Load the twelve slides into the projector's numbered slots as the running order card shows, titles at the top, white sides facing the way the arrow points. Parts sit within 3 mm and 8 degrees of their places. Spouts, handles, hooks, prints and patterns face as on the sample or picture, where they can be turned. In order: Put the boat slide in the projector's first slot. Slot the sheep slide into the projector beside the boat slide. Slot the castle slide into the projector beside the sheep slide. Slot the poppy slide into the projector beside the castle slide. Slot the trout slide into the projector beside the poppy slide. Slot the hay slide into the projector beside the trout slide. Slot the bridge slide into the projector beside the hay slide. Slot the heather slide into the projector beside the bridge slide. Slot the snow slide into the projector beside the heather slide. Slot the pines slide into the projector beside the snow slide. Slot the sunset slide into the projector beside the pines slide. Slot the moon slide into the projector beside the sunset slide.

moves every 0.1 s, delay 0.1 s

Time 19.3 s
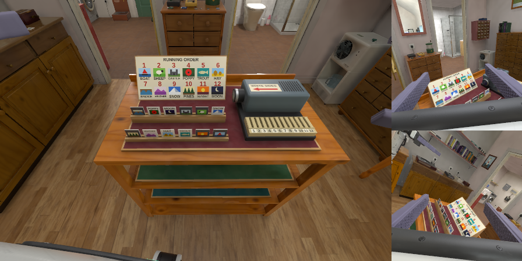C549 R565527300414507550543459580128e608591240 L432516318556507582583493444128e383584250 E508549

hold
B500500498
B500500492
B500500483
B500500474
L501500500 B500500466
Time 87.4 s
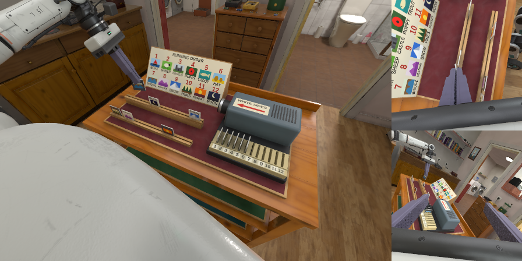C549 R592527257452507587578459547128e598590184 L453580377540592498494501400001e391536314 E539549

L545500473499486499500
L544500473500486499500
L544500474500486499500
L545500474499486499500
L545500473499486500500
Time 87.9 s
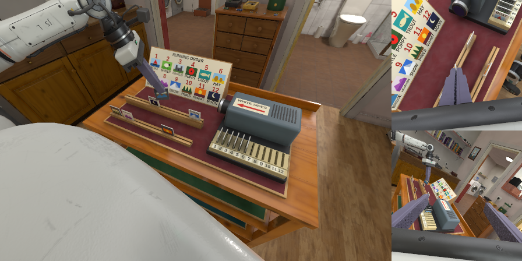C549 R592526257452507587578459547128e598590184 L477580363540591509521501402001e392535315 E539549

L544500473499486500500
Re500500500 L544500474499486499500e520481519
L544501474499486499500e525474521
L543499474500486499500
L543500473499486499500
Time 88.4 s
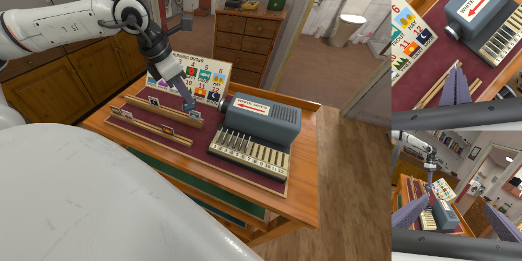C549 R592526257452507587578459547128e598590184 L501580348536591519546501411001e405523326 E539549

L544500473499486499500
L544500473499486500500
L544500473500485500500
L544500474500485499500e565472509
L542500474499486499500e565476502
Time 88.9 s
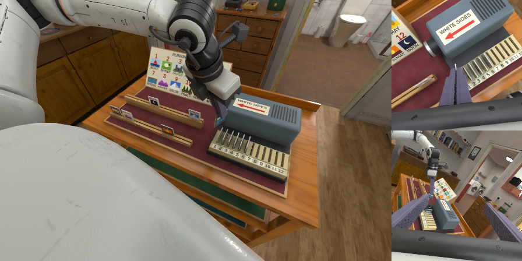C549 R592526257452507587578459547128e598590184 L525580334529591528568501426001e438507336 E539549

L540500476499486499500e562481497
L534502479500486499500
L526504483500486499500
L516512490500487500500
L509520495500489500500
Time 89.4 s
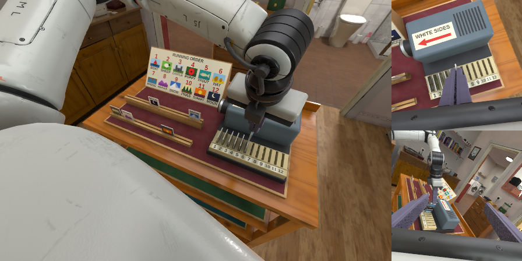C549 R592527257452507587578459547128e598591184 L543581323521591535585500447001e466501333 E539549

L504521498500492499500
L501516500500495499500
L499509500
hold
hold
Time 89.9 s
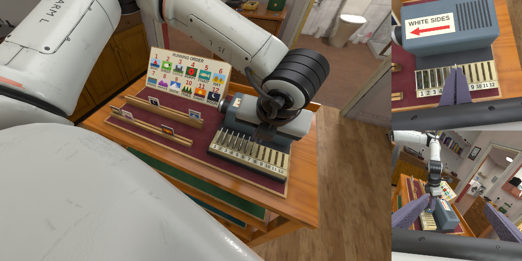C549 R592527257452507587578459547128e598591184 L545590322518591537590500457001e471504333 E539549

hold
L500503500
L500506501
L500509501
L500510500
L500510499
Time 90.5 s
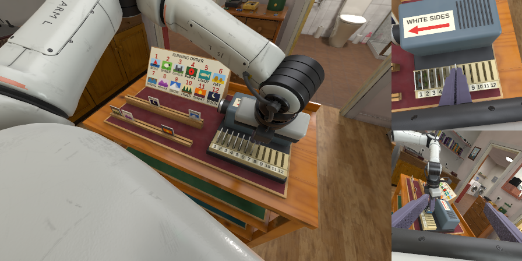C549 R592527257452507587578459547128e598591184 L545593322518591537590500457001e472506333 E539549

L500510500
L500509500
L500507500500500500510
L500504500500500500507
hold
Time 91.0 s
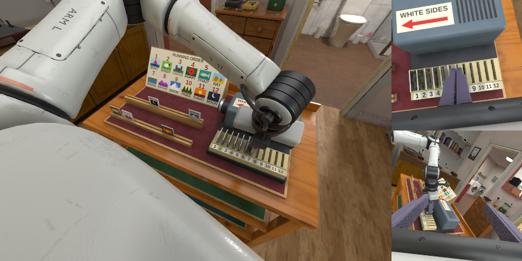C549 R592527257452507587578459547128e598591184 L545597322518591537590500456001e473508334 E539549

hold
hold
hold
hold
hold
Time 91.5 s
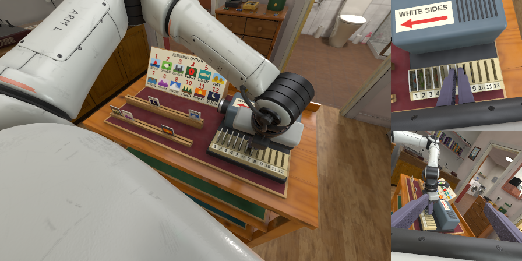C549 R592527257452507587578459547128e598591184 L545597322518591537590500456007e473508334 E539549

hold
L500492500e499493497
L500483500500499500500
L499478500500498500500
L496478502500495500511
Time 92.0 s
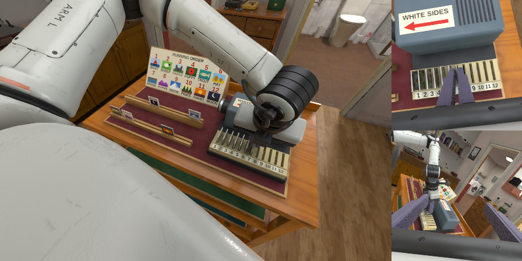C549 R592526257452507587578459547128e598590184 L545592322518591537590500457007e472505333 E539549

L487485505501490500500
L477492509502485500500
L466497513502483500500
L457499516501482500500e473495504
L452500518501482500500e467496504
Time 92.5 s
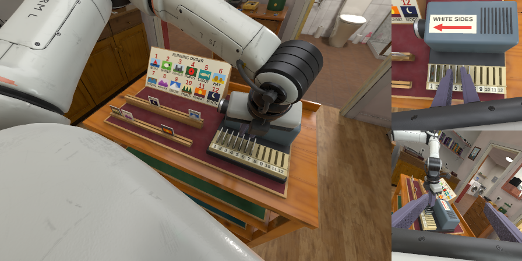C549 R592527257452507587578459547128e598590184 L533586326509590542598500480018e463501333 E539549

L450501519502482500500e465500504
L449501518502482500500e463504503
L449500518502482501500e463504501
L450500519502482501500e462506500
L450500519502482501500e462507498
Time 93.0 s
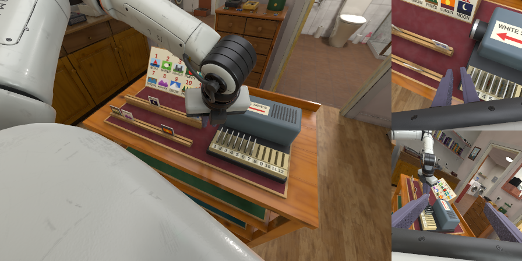C549 R592526257452507587578459547128e598590184 L505586336494589545599499514018e441503334 E539549

L450500518502482502500
L450500518502482502500
L450500519502482502500
L449500519502482501500
L450500518502482501500
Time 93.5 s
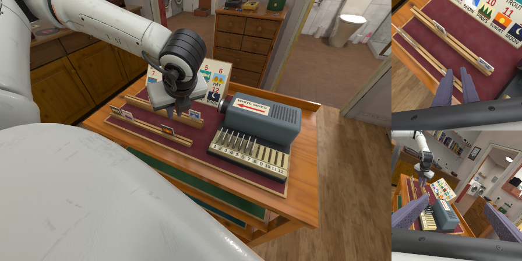C549 R592527257452507587578459547128e598591184 L478587347478587543589499546018e418512331 E539549

L450500518502482502500
L450501519502482502500
L450504519501483502500
L452508518501483502500
L456512516502482503500
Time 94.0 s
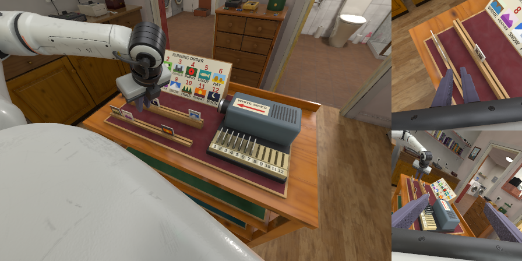C549 R592527257452507587578459547128e598591184 L450588356463586535568500573018e399527322 E539549

L464514513502482503500e491516494
L473513510501484502500
L484510507501488502500
L492506504501492501500
hold
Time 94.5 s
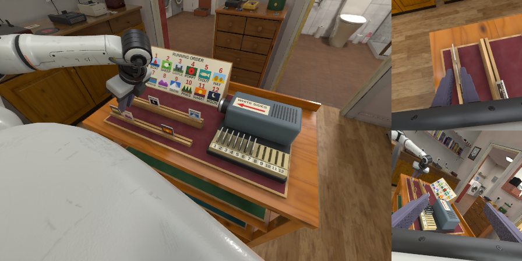C549 R592526257452507587578459547128e598590184 L435594362452584524545500589018e397531320 E539549

hold
hold
hold
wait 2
L501500500
hold
